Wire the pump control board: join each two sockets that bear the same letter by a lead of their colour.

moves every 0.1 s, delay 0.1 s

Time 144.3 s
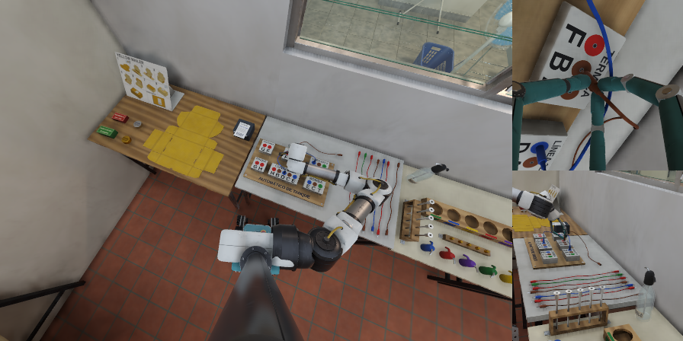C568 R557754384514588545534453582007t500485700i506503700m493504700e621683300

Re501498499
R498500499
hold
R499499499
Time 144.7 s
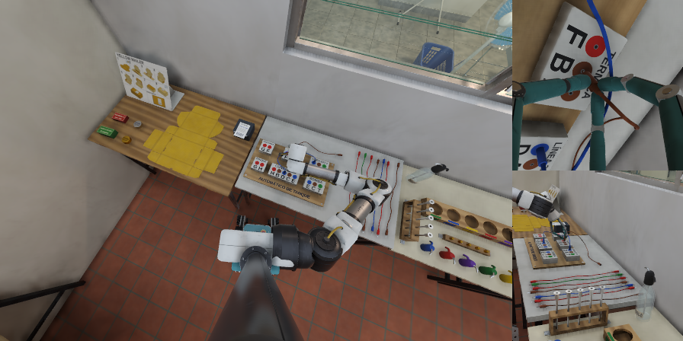C568 R557755384514588545534453582007t500485700i506503700m493504700e621682301

hold
hold
R500498500494500502500
R500497502487500504500
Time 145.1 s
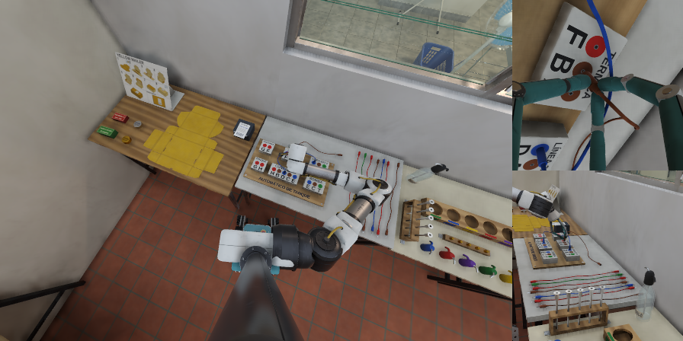C568 R557755384514588545534453582007t500485700i506503700m493504700e621682301

R500496503483500505500t500505500i499500500m502499500
R500496503481499506500t500504500i499500499m503498499
R500496503481499506500t500505500i498499499m504497499
R500496503482499506500t500507499i498497499m505494498
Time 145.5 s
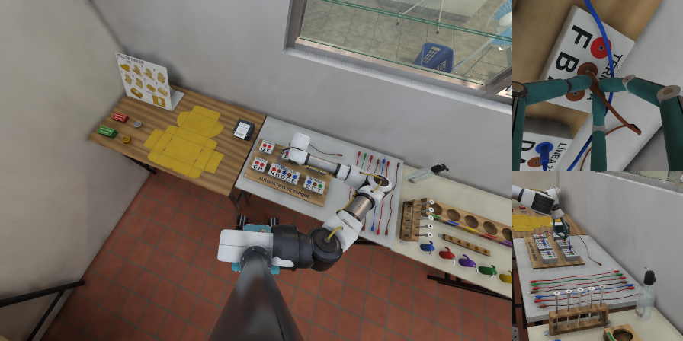C568 R557755384509596528536471589007t500486701i506505700m493505700e620679304

R500496503483500506500t500508497i498495499m505493497
R499497502484500505500t500507498i497494499m504492498
R500497502486500505500
R499498501489500504500
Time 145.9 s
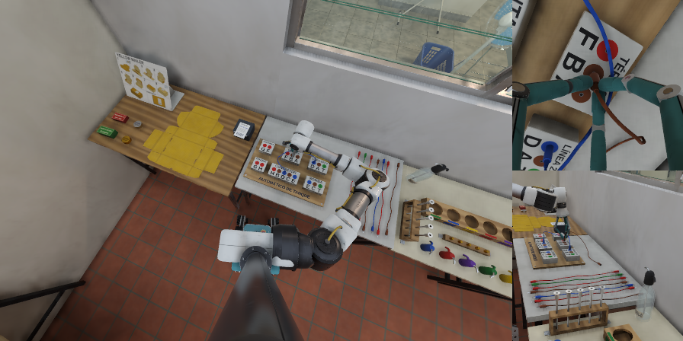C568 R557754384503600509537491593006t500487701i506504700m494504700e616677309

R499498501493500502500
R499498500496500501500
hold
hold
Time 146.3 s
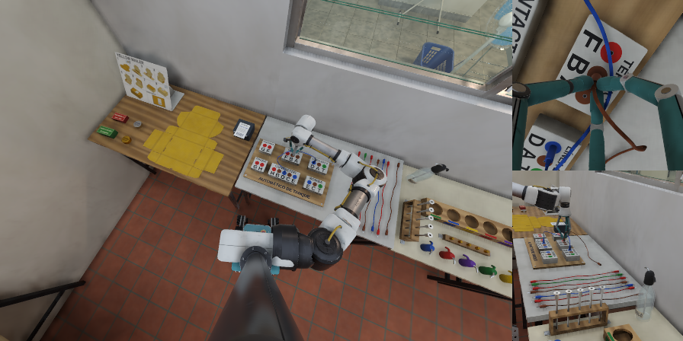C568 R557754384500600500537500593004t500488701i506502700m494502700e614676312

hold
Rt500508498i499502500
Rt500508497i499503499m504494498
Rt500508497i498503499m504493498
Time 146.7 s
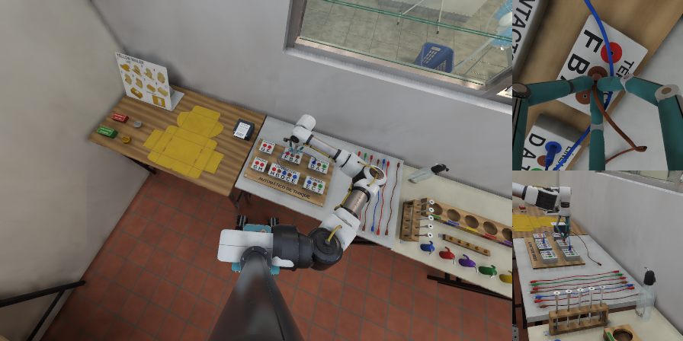C568 R557754384500600500537500593004t500489701i506503700m494503700e614676312

Rt500508497
Rt500508497i498499499m503494498
Ri498497499
hold
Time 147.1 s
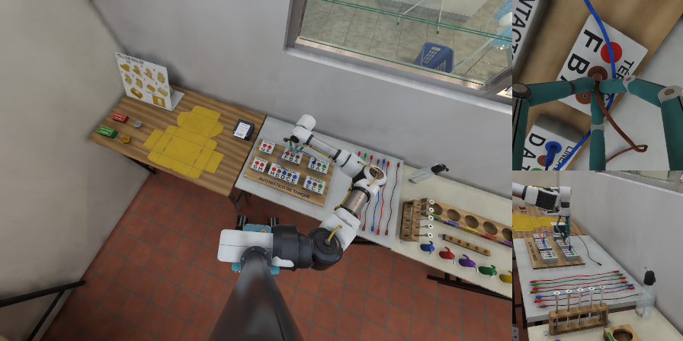C568 R557754384500600500537500593003t500491700i505506699m494503700e614676312

hold
hold
R499501499
R499504499
R500506499e501501499
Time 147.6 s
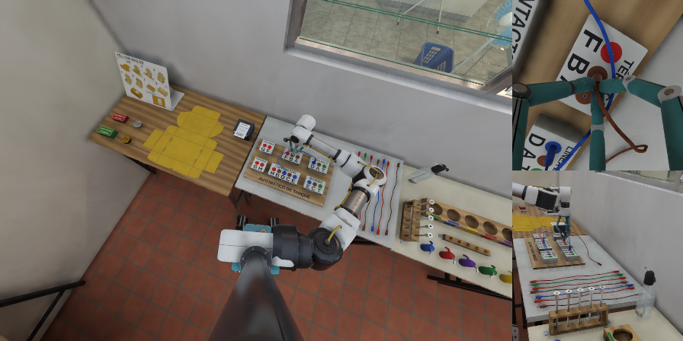C568 R557754384500600500537500593003t500491699i505505699m494503700e614676312

R500508498t500505499i501497500
R500508498i501495501
R500510497i500493501m502496499
R500512497
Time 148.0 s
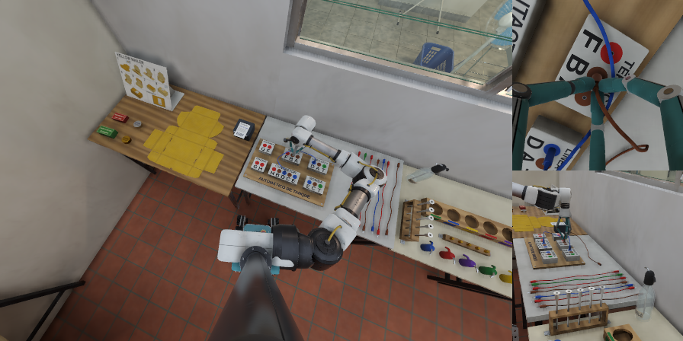C568 R557756384500600500537500593003t500490700i506504700m494503700e614676312

R500513497t500507498
Ri499496500
R500509496
R500504497
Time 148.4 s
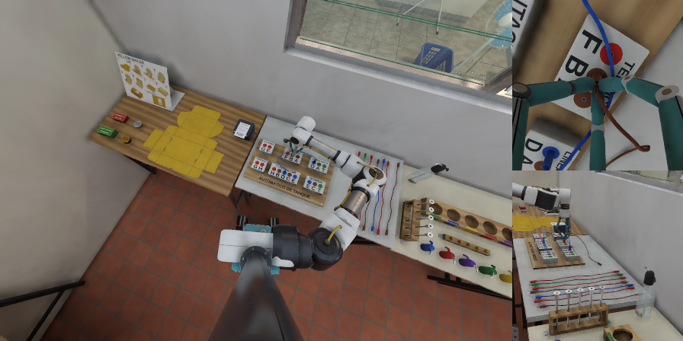C568 R557757385500600501537499593003t500490700i506504700m494504700e614676312

R499500498
R499499498
R499499498
hold
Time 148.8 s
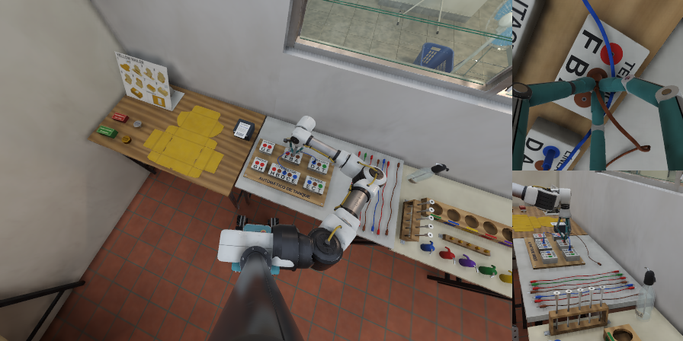C568 R557756384500600500537500593003t500491700i506505701m494504700e614676312

hold
Rt500497499i503502499m497502499
hold
hold
Rt500497500i505502501m495503501
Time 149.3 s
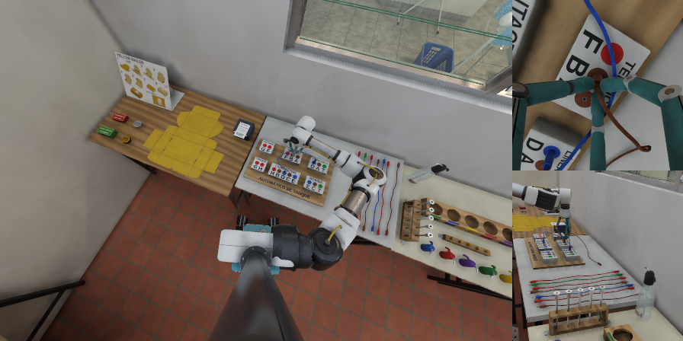C568 R557757384500600500537500593007t500489699i507506700m492505699e614676312

Rt500496500i507502502m496502501
Rt500495500i509502502m498501501
Rt500495500i503501500m499500500
Rt500495501i499500499
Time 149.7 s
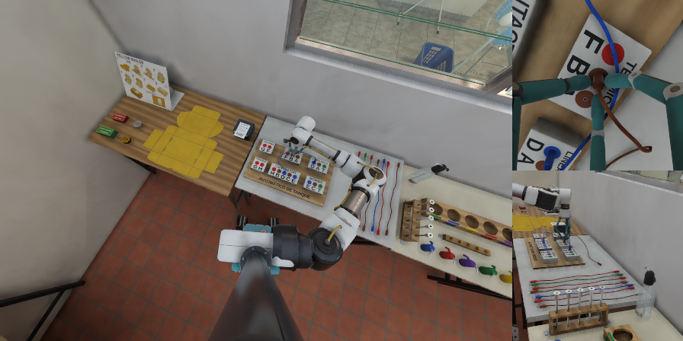C568 R557757383500600500537500593018t500484699i515508701m488507700e614676312

Rt500494501
Rt500495500
Rt500495500
Rt500495500
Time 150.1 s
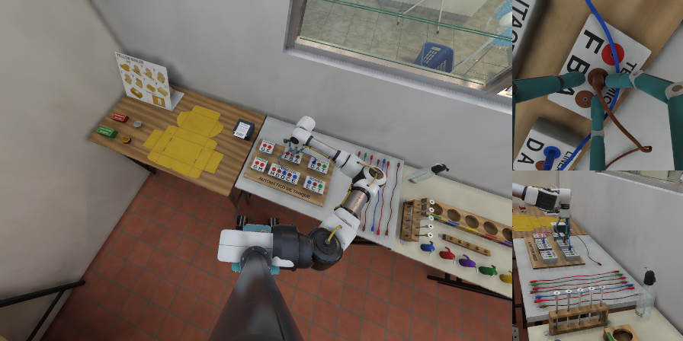C568 R557757383500600500537500593023t500477700i514508700m487507700e614676312

Rt500494500
Rt500495500
R499492499t500494500
R499480499t500494500
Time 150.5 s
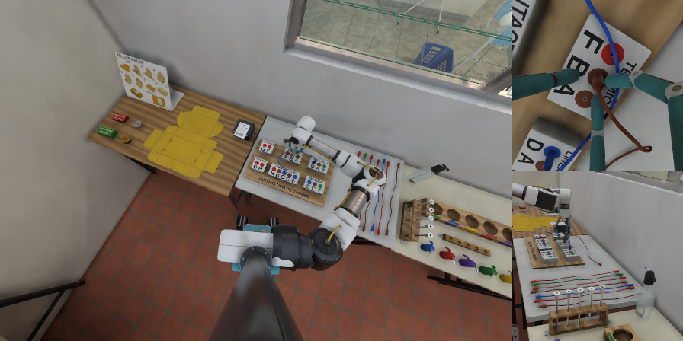C568 R557757383500600500537500593028t500470700i514508700m487507700e614676312

R499464499t500494500
R499450499t500494500
R498439499e505474502
R498432499e504470503
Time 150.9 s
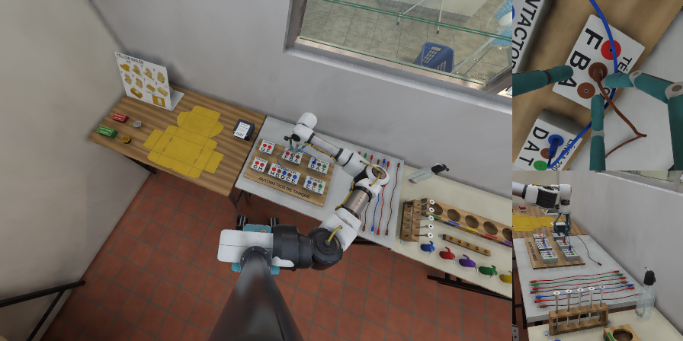C568 R557748383500600500537500593033t500462700i514508700m487507700e615673312

R499430499
R499433498
R499447498
R499467498
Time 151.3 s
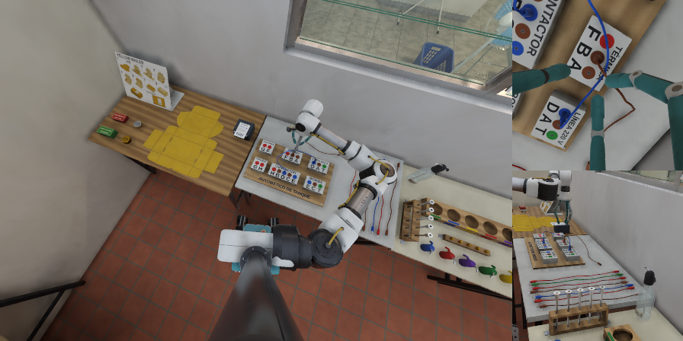C568 R557726384500600500537500593034t500460700i514508700m487507700e616663313

hold
R499494499500500500500
hold
hold
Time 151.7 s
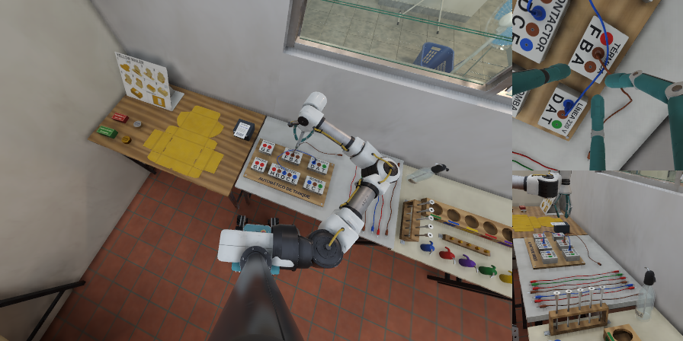C568 R557719383500600500537500593034t500460700i514508700m487507700e615660314

hold
B500493500
B499479501
B498464502
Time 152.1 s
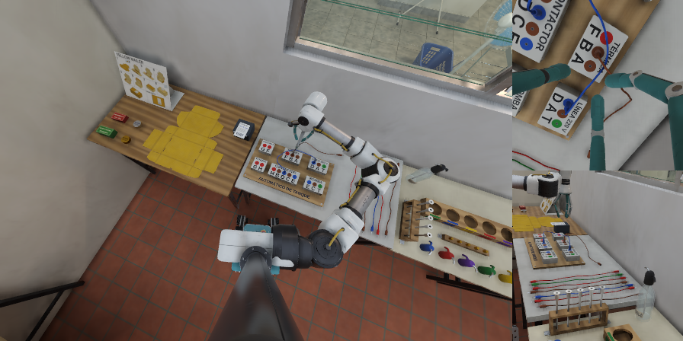C569 R558718383500600500537500593034t500460700i514508700m487507700e617660313

B498452502
B498445502
B498443502
B498447502
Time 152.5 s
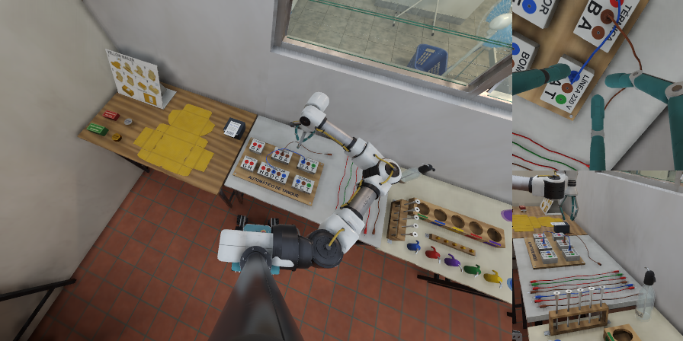C569 R560718383500600500537500593034t500460700i514508700m487507700e616660313

B498455502
B498467502
B499480501
hold
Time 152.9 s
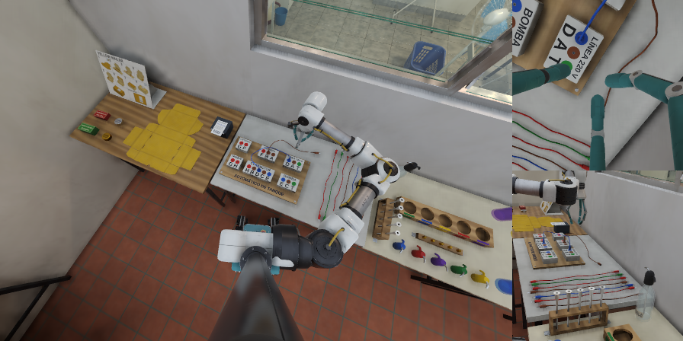C568 R554719384499600500537500593034t500460700i514508700m487507700e610660314

hold
hold
hold
hold
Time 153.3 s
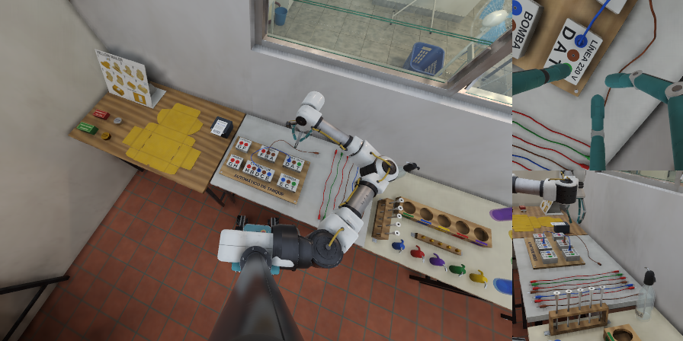C568 R555718383500600500536500593034t500460700i514508700m487507700e614660315

hold
hold
hold
hold
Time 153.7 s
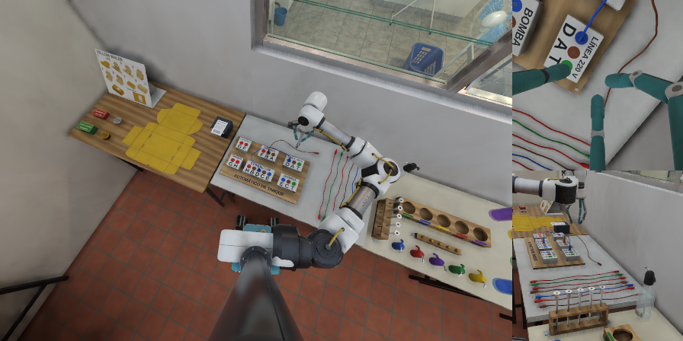C568 R557718383500600500537500593034t500460700i514508700m487507700e615660314

hold
R510498502500495500500 B500500500
R523498506500488500500
R537499509500478500500
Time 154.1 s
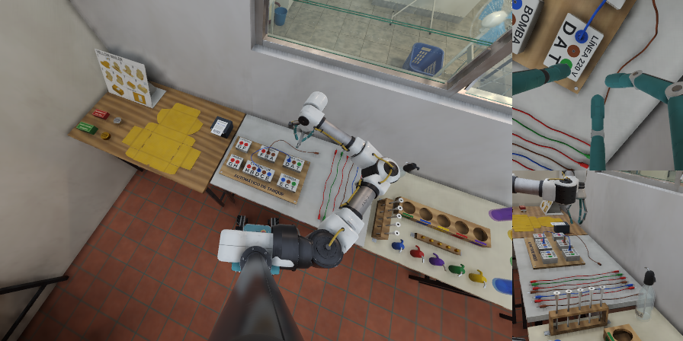C568 R559718384500600500534500594034t500460700i514508700m487507700e616660314

R545502511499469500500
R547506512499463500500
R547511513499460500500
R544518512499459499500
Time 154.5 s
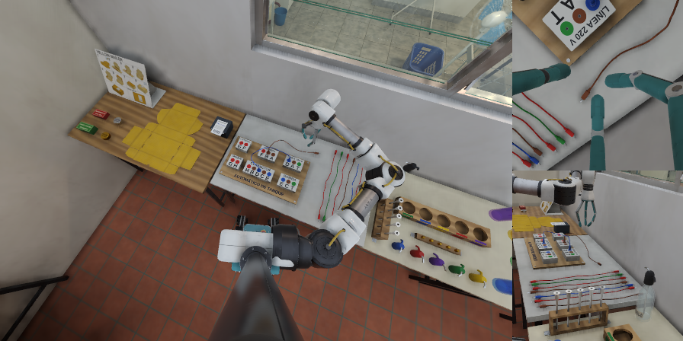C568 R573720388499600499501501600034t500460700i514508700m487507700e619660310

R541525511499459499500
R536532509500459499500e503509496
R531538507500459499500e502510497
R524543505500459499500
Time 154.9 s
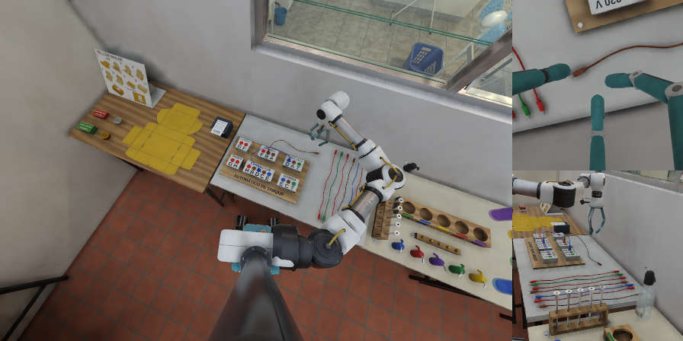C568 R586729392500600498456502590034t500460700i514508700m487507700e620662308

R518546504500459499500
R512548503500459499500
R508550502500459499500
R504551501500461499500
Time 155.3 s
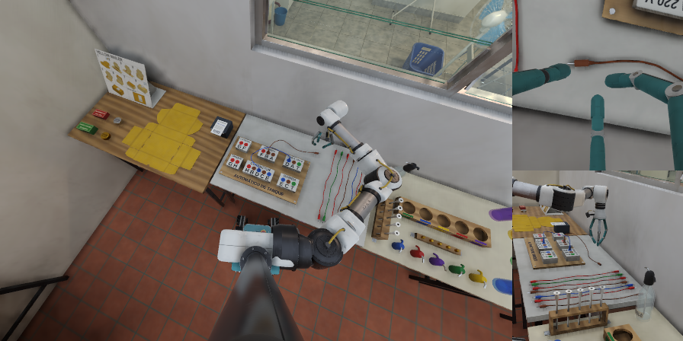C568 R593745394502600498420503560034t500460700i514508700m487507700e620667307

R502551499500465499500
R500548498500475499500e494517502
R499540499
R499526499
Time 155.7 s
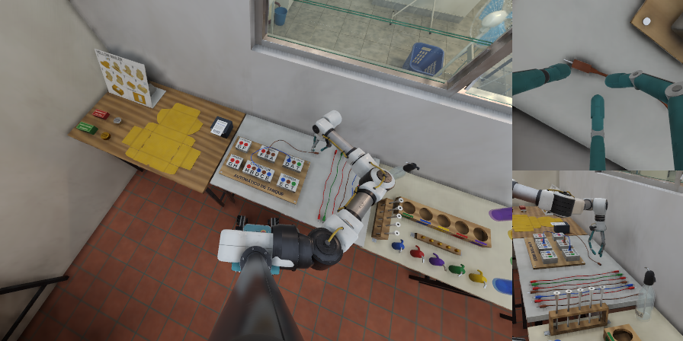C568 R594762394503600498404504528034t500460700i514508700m487507700e618673307

hold
hold
R499499499
hold
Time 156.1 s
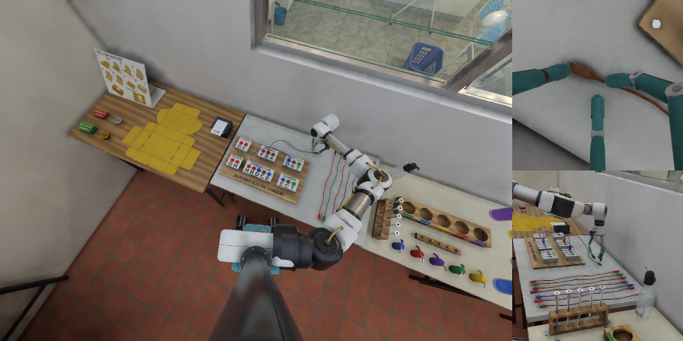C568 R594767394504600499403504525034t500460700i514508700m487507700e617675308

hold
R502503499501497499500
R505509498501494499500
R507514497501492499500
R506515498500493500500
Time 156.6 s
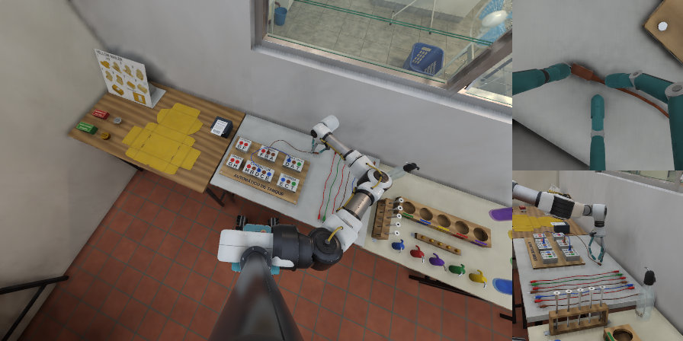C568 R595769394504600499402504522034t500460700i514508700m487507700e617675308

R504513498500495500500
R501511499
hold
R499502499
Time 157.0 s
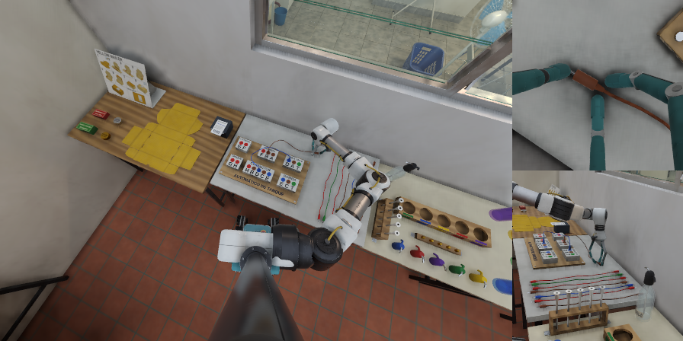C568 R597774393504600499401504516034t500460700i514508700m487507700e617677307

Ri499499499
hold
Ri499499499
Rm498501500
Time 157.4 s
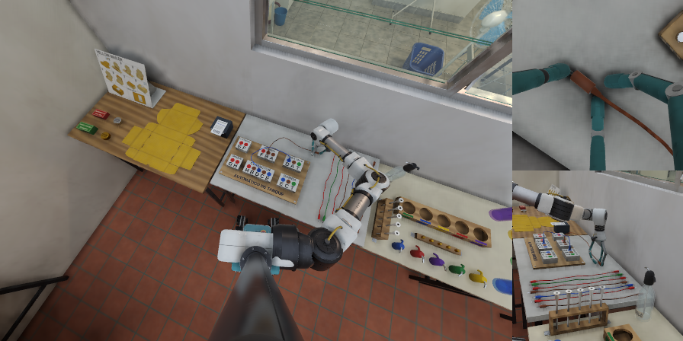C568 R597774394504600500401504516033t500460700i513507699m488507700e617678307

Ri501500500
Rt500501500m497501500
Rm497501500
Rt500501499
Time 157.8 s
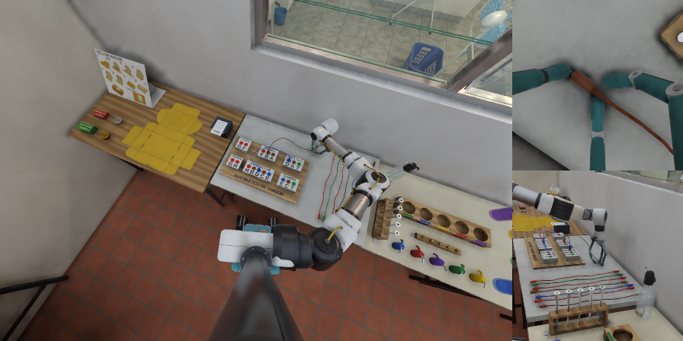C568 R597774394504600500401504516035t500460700i513507699m486508699e617678307

hold
Rm500500501
Rt500500501i496498501m503499501
Ri497499501
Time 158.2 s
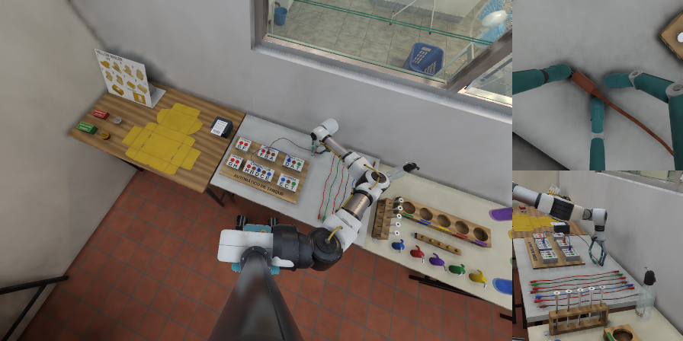C568 R597774394504600500401504516035t500460699i513507699m485508699e617678307

Ri497499501m503499501
Rt500501501i496498500m503499501
Ri496499501m503499501
Ri496498499m504499500
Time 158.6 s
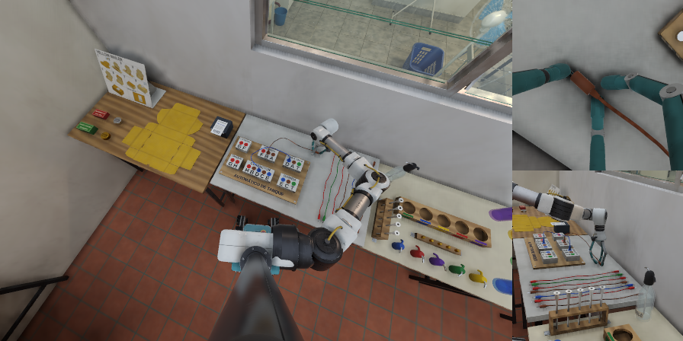C568 R597774394504600500401504516030t500460700i509505700m488507701e617678307

Rt500500499m505498500
Rt500498498m505498499
Rm506497499
Rm506496498
